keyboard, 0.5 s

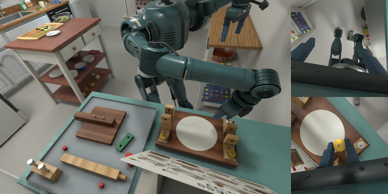R 239 468 350, -20 94 28, 78 -2 63, 26. L 381 327 710, 0 100 0, -81 0 -59, 110. Base. Camera 613, -7 70 71, 100 10 0

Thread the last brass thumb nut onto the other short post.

R> d62 f46 w19 e11 x26
